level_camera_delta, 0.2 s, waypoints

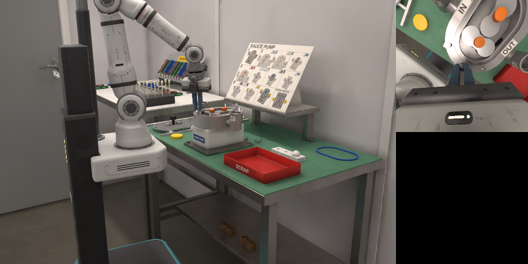R -6 344 1601, 5 99 13, 95 0 -31, 8. Base. Camera 529, 0 27 96, 100 2 0

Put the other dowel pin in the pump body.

R500506500500500500492 B500500500
